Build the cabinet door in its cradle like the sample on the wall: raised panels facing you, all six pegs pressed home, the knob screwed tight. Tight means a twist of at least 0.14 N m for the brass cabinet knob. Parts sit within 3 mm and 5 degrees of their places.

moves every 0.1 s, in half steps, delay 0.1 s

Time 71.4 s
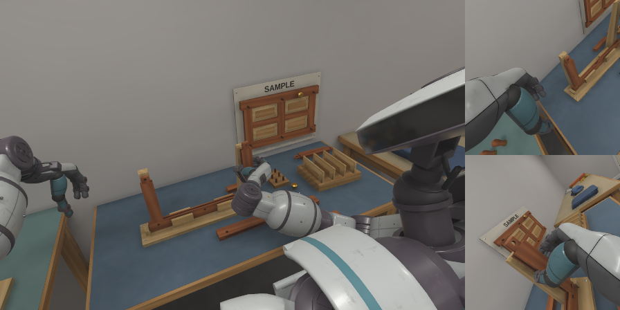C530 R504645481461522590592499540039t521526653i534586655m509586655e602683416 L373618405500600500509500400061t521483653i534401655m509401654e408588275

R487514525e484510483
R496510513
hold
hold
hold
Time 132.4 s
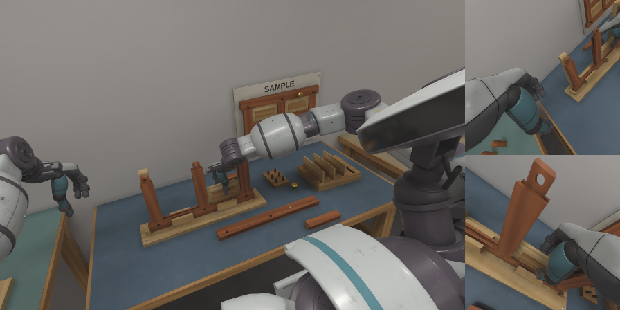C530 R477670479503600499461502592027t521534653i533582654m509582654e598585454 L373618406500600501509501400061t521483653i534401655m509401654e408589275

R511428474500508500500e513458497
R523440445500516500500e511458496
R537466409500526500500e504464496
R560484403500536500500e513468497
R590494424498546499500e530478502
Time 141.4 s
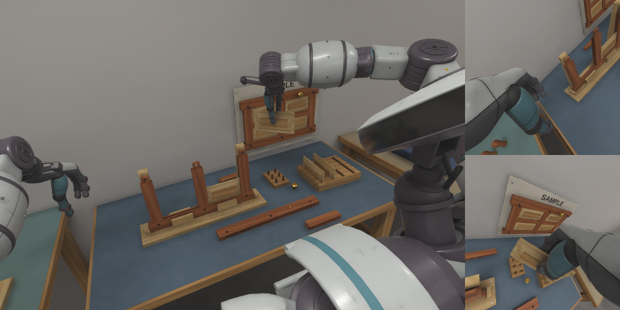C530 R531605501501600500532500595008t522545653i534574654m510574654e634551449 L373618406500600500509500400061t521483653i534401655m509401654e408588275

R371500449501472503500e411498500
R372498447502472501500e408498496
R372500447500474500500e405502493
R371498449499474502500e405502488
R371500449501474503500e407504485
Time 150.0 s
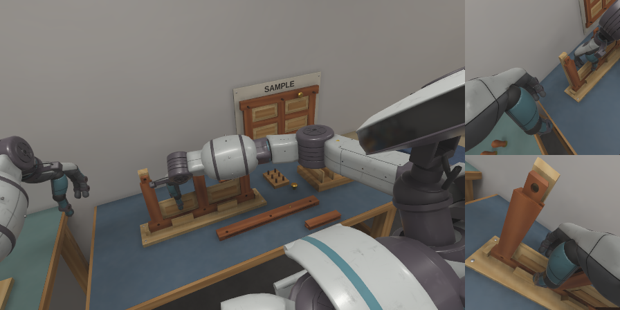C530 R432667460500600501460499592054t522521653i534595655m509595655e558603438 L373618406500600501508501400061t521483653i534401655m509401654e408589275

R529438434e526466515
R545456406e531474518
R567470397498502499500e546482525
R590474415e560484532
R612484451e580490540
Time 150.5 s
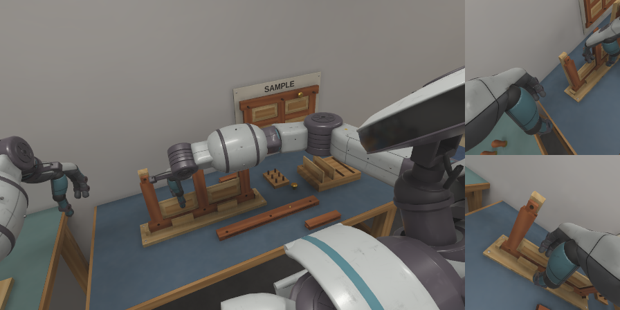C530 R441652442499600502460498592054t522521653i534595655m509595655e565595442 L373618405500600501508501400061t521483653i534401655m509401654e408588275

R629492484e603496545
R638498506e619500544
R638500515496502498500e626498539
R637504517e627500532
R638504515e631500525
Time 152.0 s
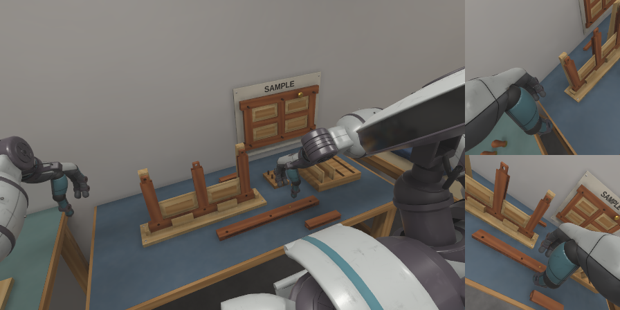C530 R543650445499600500463500593054t522521653i534595655m509595655e666594450 L373618406500600501508501400061t521483653i534401655m509401654e408589275

R602562511497502496500e610530441
R568598507e568544458
R532612503e529546479
R511608501498500499500e507546490
R501592498e499540497
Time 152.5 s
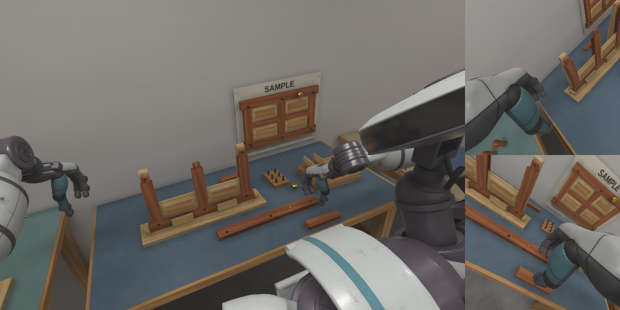C530 R566667447500600499464501593054t522521653i534595655m509595655e690602437 L373618405500600501509501400061t521483653i534401655m509401654e408589275

R503578499
R503558499
R501544498
R498524499
hold
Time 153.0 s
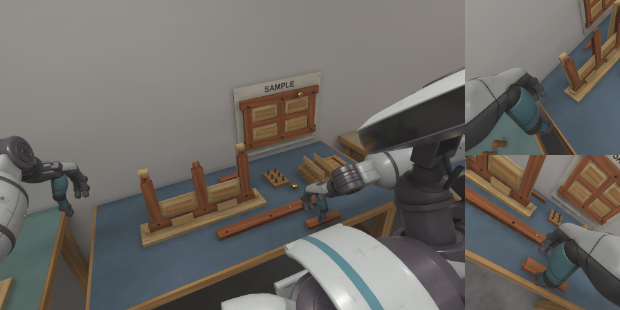C530 R567686447501600498464502593054t522521653i534595655m509595655e690611436 L373618406500600501508501400061t521483653i534401655m509401654e408589275

hold
hold
hold
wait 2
R500516500
R499532497502500501500
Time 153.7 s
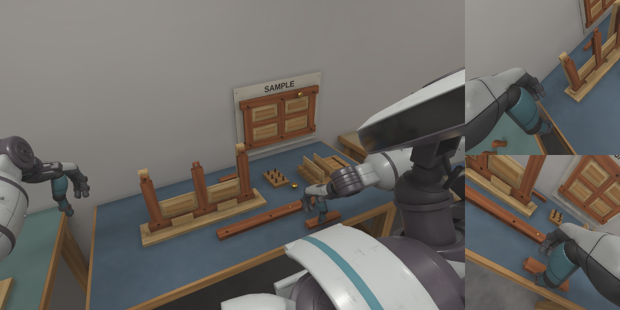C530 R567687447500600498464502593054t522521653i534595655m509595655e690611436 L373618406500600501509501400061t521483653i534401655m509401654e408589275

R499540497e493516501
R498534499e495512502
R500530500e496512500
R501526498e498512499
R501516498
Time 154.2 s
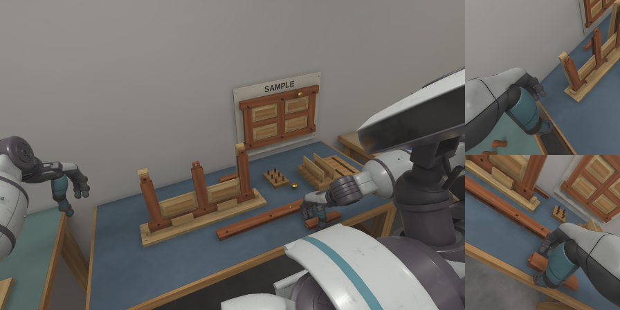C530 R566696446500600499464501593054t522521653i534595655m509595655e688615436 L373618406500600501509501400061t521483653i534401655m509401654e408589275

hold
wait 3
Rt500504500i500496500m500496500 Lt500498500i500501500m500501500
Rt500505500i500495500m500494500 Lt500493500i500503500m500503500
Rt500505500i500495500 Lt500498500i500501500m500501500
Rt500505500i500495500m500494500 Lt500501500
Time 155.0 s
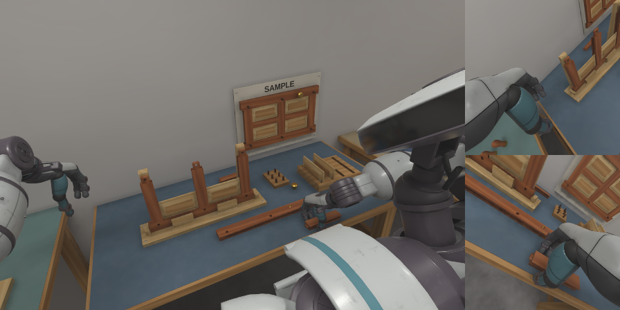C530 R567697446500600499463501593049t521522653i534592655m509592655e688616436 L373618406500600501509501400058t521480653i534402655m509402654e408589275

Rt500505500i500495500m500494500
Rt500505500i500495500m500494500
Rt500506500i500495500m500494500
Rt500506500i500495500m500494500
Rt500507500i500495500m500494500
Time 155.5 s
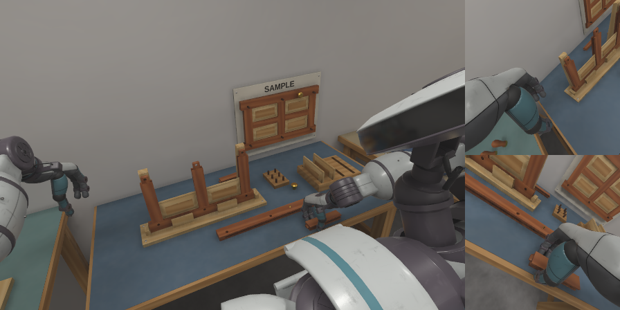C530 R566697446500600498463502593036t521526654i534584655m509583655e688616436 L373618405500600501509501400058t521481653i534403655m509402654e408589275

Rt500507500i500495500m500494500
Rt500503499i500495500m500500499
Ri500497500
Rt501512498i499497499m499494498
Rt501519496i499494498m499490497
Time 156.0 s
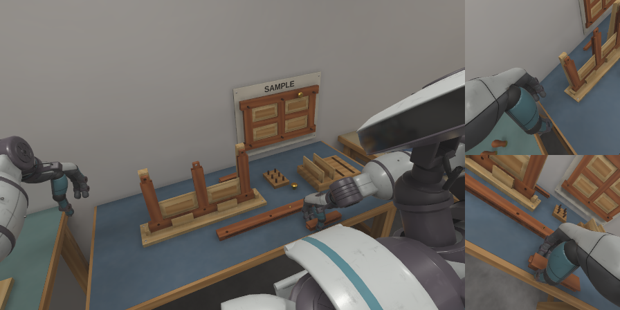C530 R566697446500600498463502593030t521528654i534578655m509580655e688616436 L373618406500600501509501400058t521481653i534403655m509402654e408589275

Rt502524494i498492497m499488496
Ri499491497
R501488503
R501462503
R491444500504500502500
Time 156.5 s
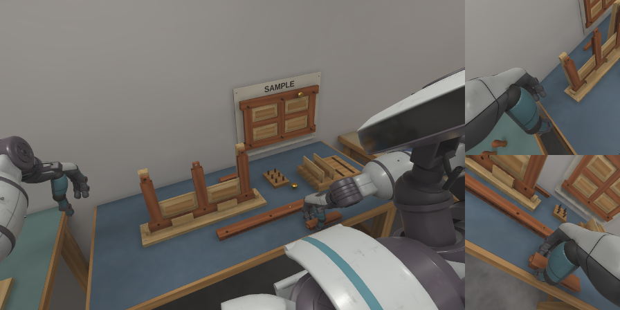C530 R567696446500600498463502593027t522531653i534578655m509578655e688615436 L373618406500600501509501400058t521481653i534403655m509402654e408589275

R474442494504496504500e487478512
R444452487510494507500e460494527
R412460483517490511500e431508539
R389466476521488515500e408522546
R377466474522488518500e399528546
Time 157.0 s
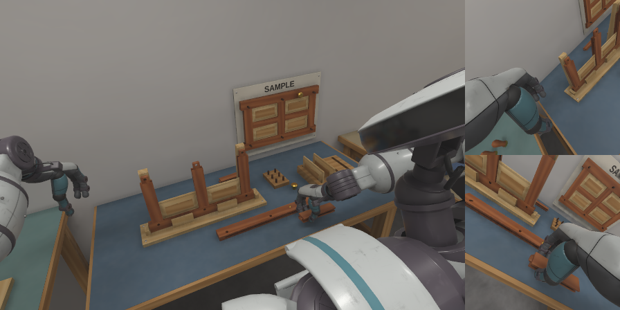C530 R556683445495600506460493591027t522531653i534578655m509578655e682613441 L373618405500600501509501400058t521481653i534403655m509402654e408589275

R373466472524486519500e390532541
R374464475526486520500e386532535
R374462475526486520500e385528529 L513502504498496499500
R374464475524488519500e383524524 L538504513495490497500
R375464473524486519500e385524516 L566508524491482496500
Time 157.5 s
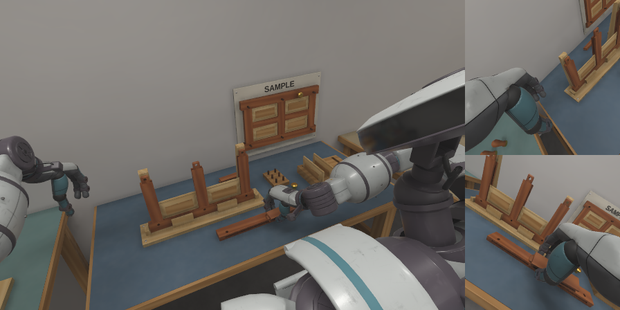C530 R523674439477594525453467582027t522531653i534578655m509578655e653620451 L374618406500600500509500400058t521481653i534403655m509402654e408589275

R377466474526486520500e388526509 L589510531487478494500
R386466469526486520500e397522504 L605514537484474492500
R399466465526486520500e408516501 L614512541483472489500
R418470463525486517500e427512499 L620514542483470489500
R438476467521486515500e446512495 L620514542482470491500
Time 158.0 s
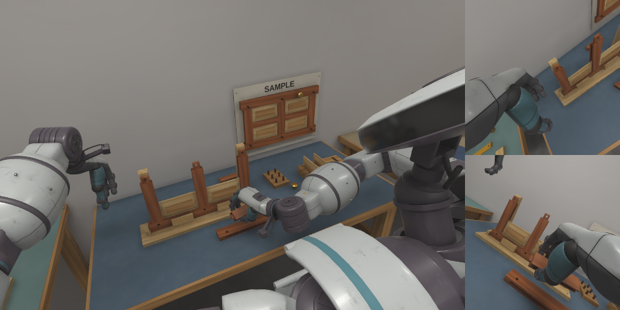C530 R492664432459582541451443566027t522531653i534578655m509578655e625625453 L397621414508599489529487405058t521481653i534403655m509402654e407586283

R453478470518488513500e460510495 L620514542482470491500
R460480469518490513500t500521495i498491497e463506497 L622514543481470488500
R462480468518490513500e466506496 L620516542481470488500
R463478466518488513500e469506496 L620516542482470491500
R466480465516488513500e471508495 L618516541482470491500
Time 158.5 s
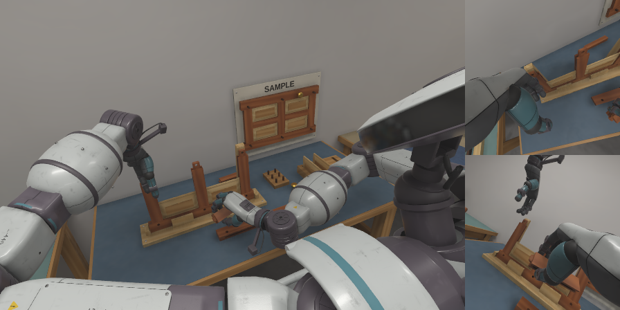C530 R478658424445568549454427550027t521531653i533578654m509578655e612627452 L429625424522595477550469419058t521481653i534403655m509402654e406581303

R469478464518488513500e470506494 L620516542482470491500
R473478464518490513500e470500496 L613516539483472489500
R478482469514490512500 L603520531485474490500
R484488479510494507500 L584526520487480494500
R493494487504496504500 L563536507493488496500
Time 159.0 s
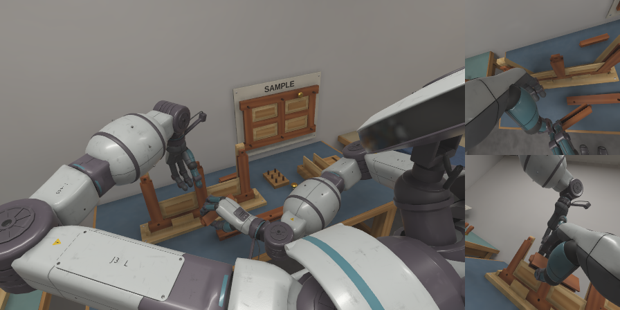C530 R470652415433554552458416534027t521531653i533578654m509578655e605628451 L459630433537588470565453441058t521481653i534403655m509402654e410577327

R498498495 L542540496497494496500
L525536490
L513526491
L504512496500500500500
L501502498
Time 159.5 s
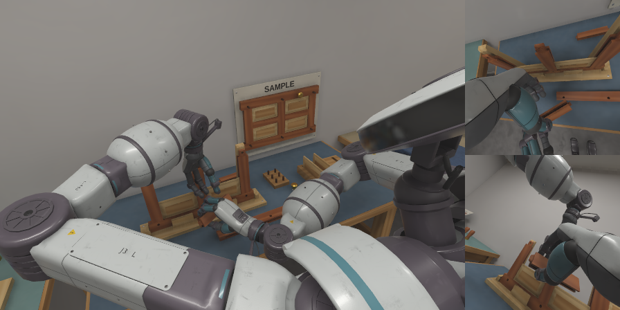C530 R469651414431551552460414531027t521531653i533578654m509578655e604629451 L470638433541586470568449447058t521481653i534403655m509402654e412580333

hold
hold
hold
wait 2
L511518496498498499500t500497500i500504500m500503500
L520536492497496501500t500495500i500505500m500505500
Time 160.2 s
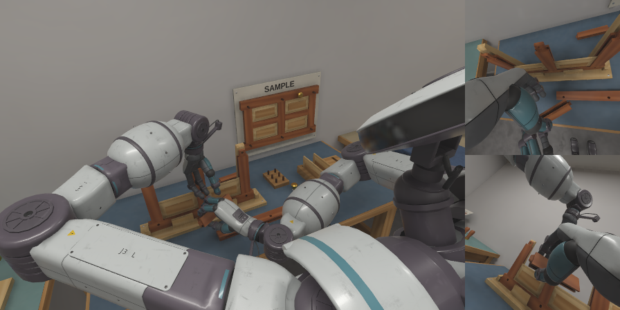C530 R469651414431551552460414532027t521531653i533578654m509578655e604629451 L470639433541586469568449447058t521481653i534403655m509402654e412580333

L524544488497496501500i500505500m500505500e500508504
L520540487t500496500i500506500m500505500
L517534488t500496500i500506500m500505500
L513528491i500506500m500505500
L507516495t500496500i500506500m500505500
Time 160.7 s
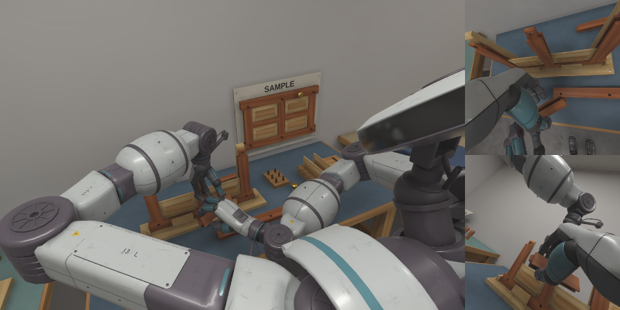C530 R469651414431551552460414532027t521531653i533578654m509578655e604629451 L475648430541586469569448449044t521475653i534411655m509410654e412583334

Lt500496500i500506500m500505500
Lt500496500i500506500m500505500
Lt500496500i500506500m500505500
Lt500495500i500506500m500505500
Lt500495500i500506500m500505500
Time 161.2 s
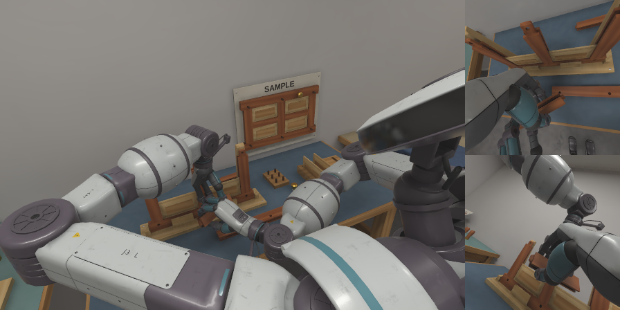C530 R469651414431551552460414532027t521531653i533578654m509578655e604629451 L476650429541586469569448449030t522470653i534421655m509418654e411584334

Lt500495500i500504500m500505500
Lt500495500i500500499m500505500
Lt500495500m500505500
Lt500497499i500504499m500501499
Lt500491497i499509498m500504497
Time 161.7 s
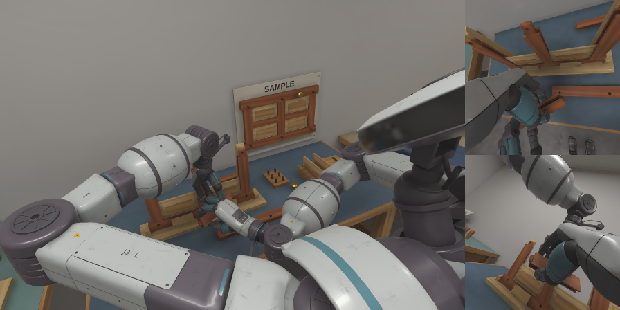C530 R469651414432551552460414532027t521531653i533578654m509578655e604629451 L476650429541586469569448449019t522464654i534424655m509424655e411584334

Lt501484495i498511497m500508496
Lt501481494i498510497m500508496
Li498510497m499508497
Rt500516496i499493498m500492497
Rt500505499i500498499m500497499
Rt500499500i500501500m500501500 Lt502482495
hold
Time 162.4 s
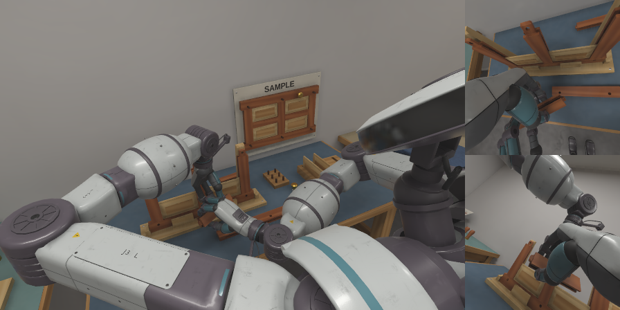C530 R469651414432551552460414532028t521530653i534579654m509579655e604629451 L476650429541586469569449449017t521462653i533426655m509425654e411584334

Ri500501500m500501500
Rt500499500
Rt500497500i500503500m500503500
Rt500494500i500508500m500509500
Rt500493499i500511500m500512499
Rt500495500i500509500m500510500
Rt500498500m500505500
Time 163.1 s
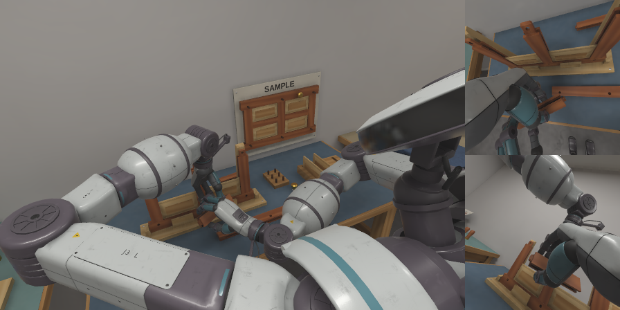C530 R469651414432551552460414531044t521523653i534588655m509588655e604629451 L476650429541586469569448449017t521463653i533426655m509425654e411584334

Rt500501500
R504498497
R521486486e505492503
R537468471e512490504
R538448456e498484504
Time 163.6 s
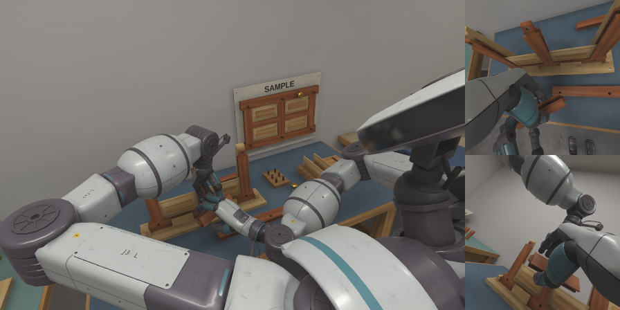C530 R470650413431551552460414532050t521522653i534593655m509593655e604629451 L476650429541586469569448449017t521463653i533426655m509425654e411584334

R526434444e474482498 L501496503
R499414435498502499500e440476495 L504482524504506504500
R484404438493504496500e421468492 L505464552513516509500
R508418479477508484500e463466502 L512446580520524514500
R547442526459510470500e529468514 L516432598525528517500
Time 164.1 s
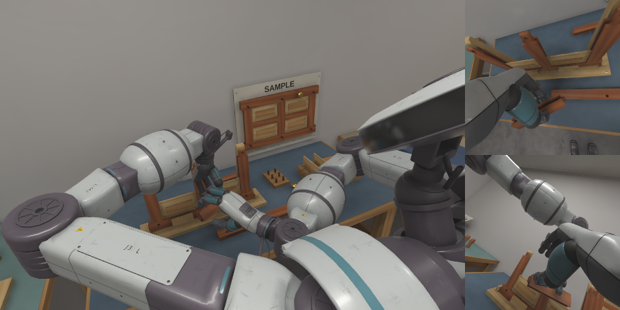C530 R474632399432553551459415534050t521523653i534593655m509593655e596623451 L477647435537588471568453444017t521463653i533426655m509425654e413582337

R578462564451510464500e579470522 L522420612528532521500
R586478574449510463500e597472522 L523420615529534521500
R584488578449512463500e598474518 L521422614529536521500
R578488577449512463500e596472514 L514422610530534521500
R578490577449510463500e592472508 L512432598527530518500
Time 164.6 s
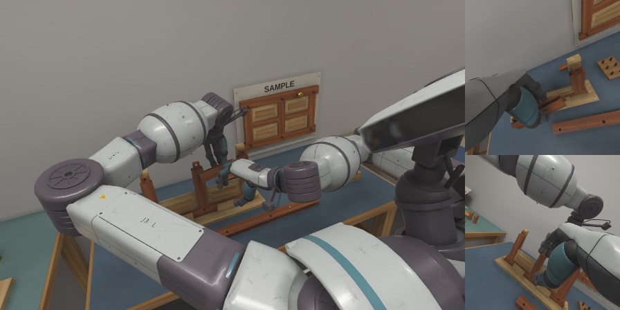C530 R492624411458586528443451566050t521523653i534593655m509593655e613615455 L480628463514598485553479418017t521463653i533426655m509425654e421573353

R581490579449510463500e588474504 L510446583522526513500
R588490584451510464500e583476499 L507478557517518511500
R593488587455508464500e582476497 L504508531510510507500
R596486589464506469500e586478494 L501520512505504503500
R598482590476504477500
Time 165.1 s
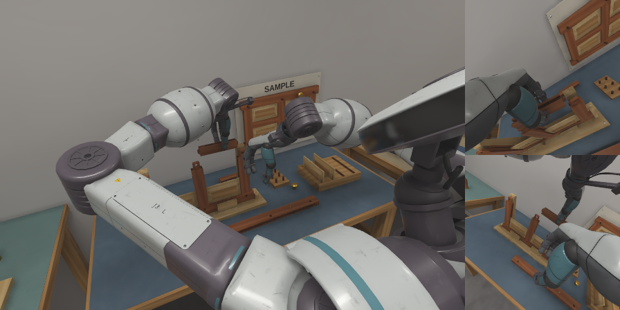C530 R515622431489599489442502582050t521523653i534593655m509593655e636610456 L482619481501600499537499407017t521463653i533426655m509425654e426570361

R601478589490500484500
R605474586502498492500
R605472584511496496500
R605472586514494498500e609484465
R603470585515492501500
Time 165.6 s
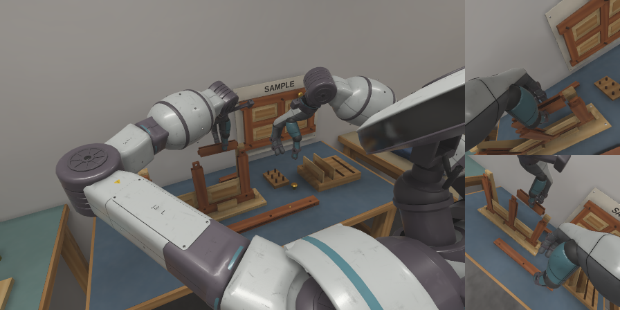C530 R542615453501598481443516581050t521523653i534593655m509593655e660606451 L482620482501600501537500407017t521463653i533426655m509425654e426571361

R603470585515494501500
R597478587517494502500
R586490588518492500500
R542522568513494500500e542508474
R494550544507496499500
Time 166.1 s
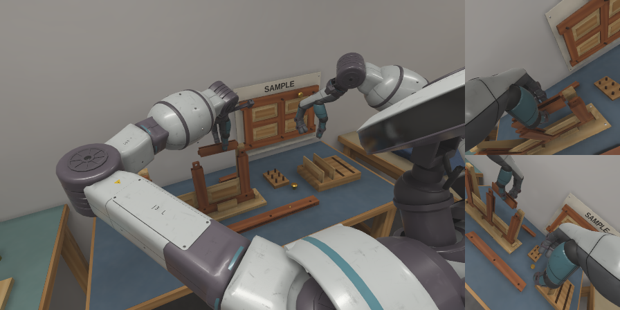C530 R567609476500600495438504578050t521523653i534593655m509593655e684604440 L482620482501600501537500407017t521463653i533426655m509425654e426571361

R467554521
R465540507
R479518501502500501500
hold
hold
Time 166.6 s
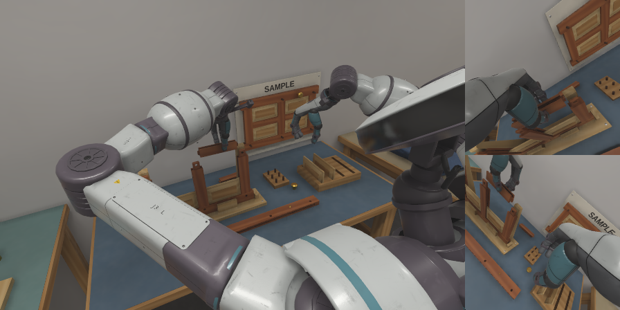C530 R562619482500600498436502577050t521523653i534593655m509593655e683608441 L481620482501600500537500407017t521463653i533426655m509425654e426571361

hold
hold
hold
hold
hold
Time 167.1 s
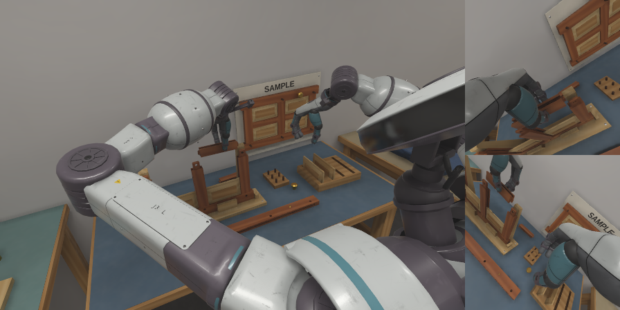C530 R563619482500600499436501577050t521523653i534593655m509593655e683608441 L482620482501600501537500407017t521463653i533426655m509425654e426571361

hold
L499506502503496499500
L498516504505492498500
L498522504
L499520502
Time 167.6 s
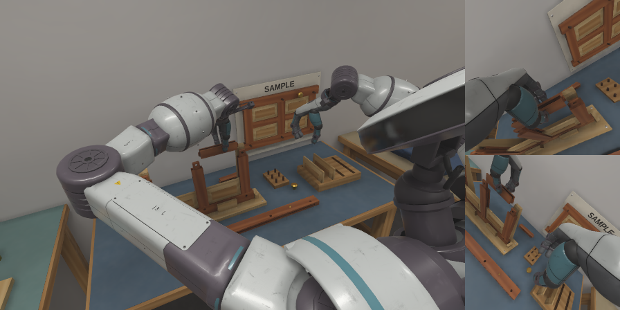C530 R563619482500600499436501577050t521523653i534593655m509593655e683608441 L482622482502600503540502408017t521463653i533426655m509425654e426572361

L499522502500498500500
L500526500
L500530500
L500528500e498504499
L500518500e500502500
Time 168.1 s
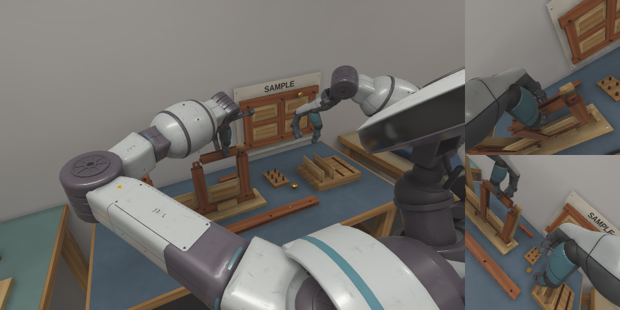C530 R563619482500600499436501577050t521523653i534593655m509593655e683608441 L482629483502600503541502409017t521463653i533426655m509425654e425575361

hold
L500500500
hold
hold
L501500498502502496500
L503500499503502495500
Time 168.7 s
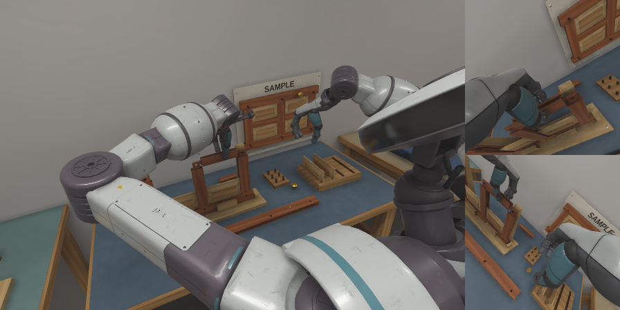C530 R563619482500600499436501577050t521523653i534593655m509593655e683608441 L482630483502600503541502409017t521463653i533426655m509425654e425576361

L501502498503502495500
L500506500
L498506499501500498500
L498504499
L496502498
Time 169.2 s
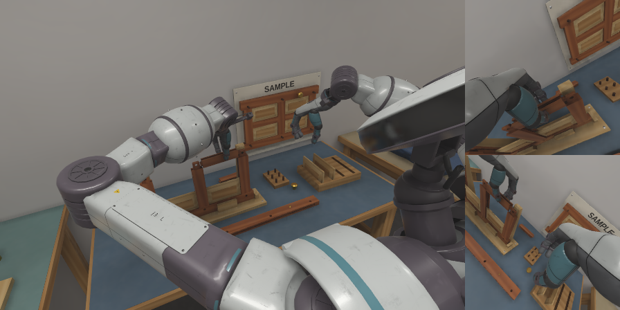C530 R563619482500600499436501577050t521523653i534593655m509593655e683608441 L482631483506600505540502408017t521463653i533426655m509425654e424577359

L496502498
L496502498499500502500
L500502500
L502506501499500506500
L502508501498500508500
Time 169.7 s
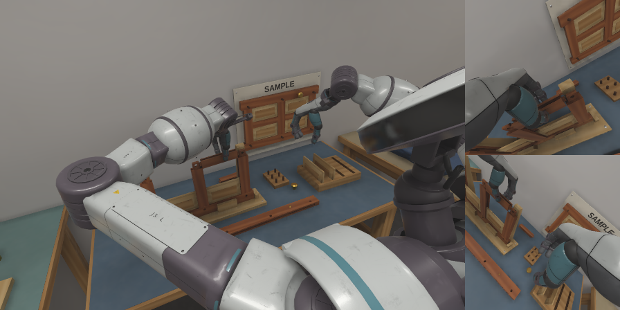C530 R563619482500600499436501577050t521523653i534593655m509593655e683608441 L481632482505600504540502408017t521463653i533426655m509425654e424578359

L504510502
L504512502
L502516501
L500514500
L500508500
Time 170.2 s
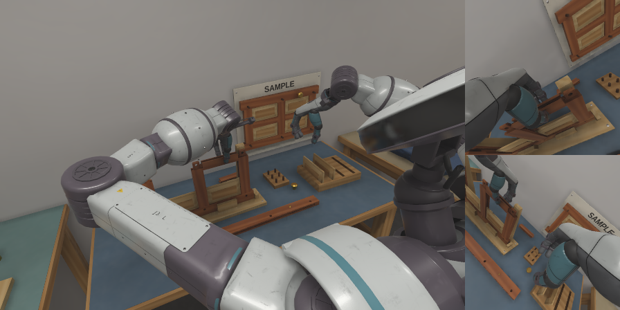C530 R563619482500600499436501577050t521523653i534593655m509593655e683608441 L482635483501600503540503408017t521463653i533426655m509425654e425578361

hold
hold
L500512500e503498504
L500524500
L500532500
L500532500t503482495
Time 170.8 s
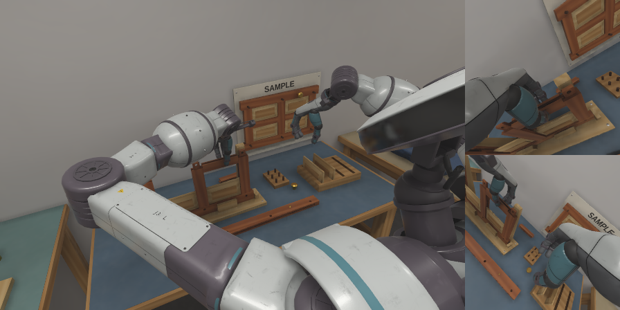C530 R563619482500600499436501577050t521523653i534593655m509593655e683608441 L482638483501600503540503408017t521463653i533426655m509425654e425579361

L500538500
L500542500
L500548500e499518502
L500550500e499518502
L500548500e502520505
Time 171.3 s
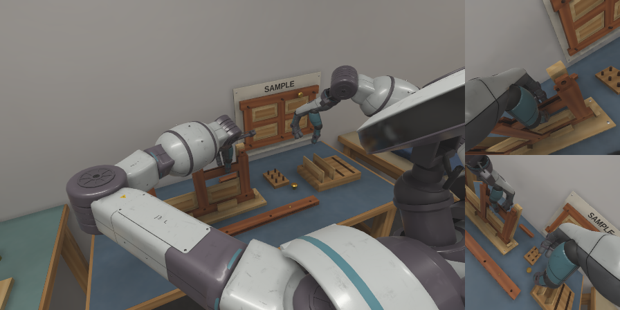C530 R563619482500600499436501577050t521523653i534593655m509593655e683608441 L482648483501600503540503408017t522463653i533426655m509425654e424584362

L500542500e502520505
L499528502
L498524499
L500516500
L500516500
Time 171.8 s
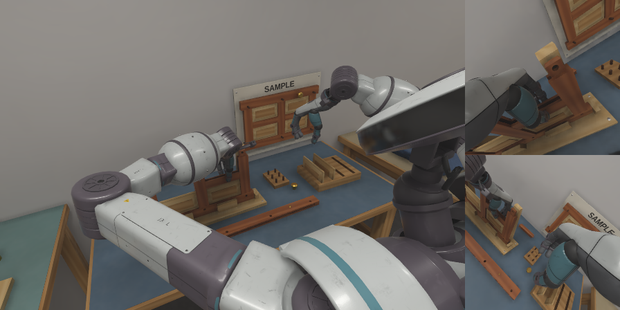C530 R563619482500600499436501577050t521523653i534593655m509593655e683609441 L482658483502600503540502408017t522463653i533426655m509425654e424589362

hold
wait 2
Rt500498500i500502500m500502500 L500504500t501491498i499505499m500504499
Lt501500500i500501500m500501500
Ri500502500 Lt500501500i500499500m500499500
hold
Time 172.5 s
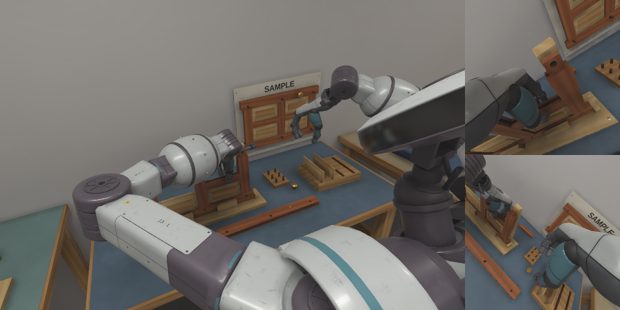C530 R563619482500600499436501577053t521521653i534594655m509595655e683609441 L482660482502600504540503408019t522464653i533426655m509425654e424590362

Lt500500499i500499500m500499500
Lt500501500i500499500m500499500
Lt500504500i500494500m500494500
Lt500507500i500490499m500492500
Lt500505500i500492500m500493500
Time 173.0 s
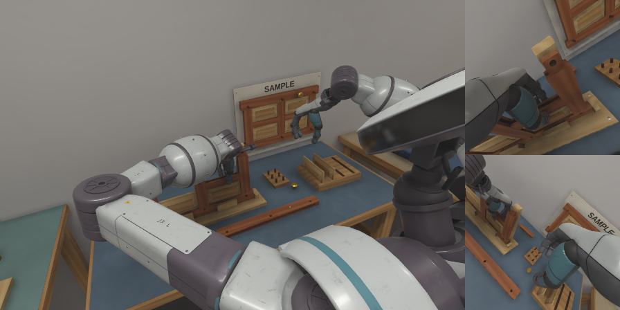C530 R563619482500600499436501577054t521521653i534595655m509595655e683609441 L482660482501600503540503408026t522467653i534421655m509420654e424590362

Lt500501500
Li500499500
hold
R488500510 L500484500t500499500
R467502530500502500500 L499456497
R442502554500504500500e436498533 L492426494e496460487
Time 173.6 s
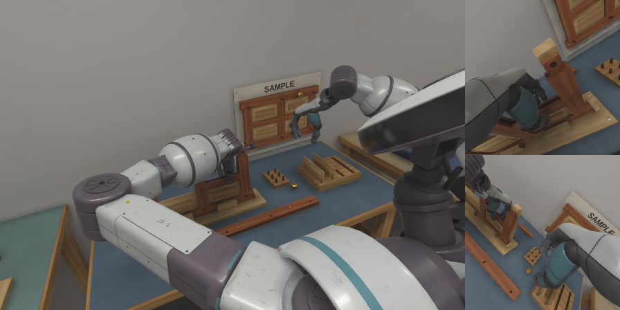C530 R561619484500600499436501577054t521521653i534595655m509595655e682609441 L482658482501600503540503408034t522470653i534415654m509415654e424590362

R419502571500506500500e412496541 L481410488500502500500e489452477
R405502582501506498500e397494545 L470394480498506499500e482450464
R397506589501506498500 L461386471498508499500e478452451
R395504593503508499500 L448384461498508499500e474454440
R395506593504508502500 L431396450497508501500e470466427
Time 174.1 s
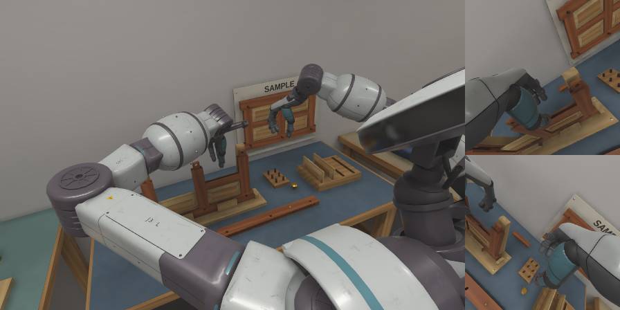C530 R539620504501600497440503580054t521521653i534595655m509595655e659608451 L475632478501600503536503407034t522469653i534415654m509415654e421578355

R398520592504508502500 L412422438497510501500e463482412
R402544589503508499500 L397460428498510499500e459504399
R409560584504508500500 L387476426498508499500e461508391
R420590570504508502500 L386496420498508499500e465520391
R436610560504508502500 L387498421498508499500e471526394
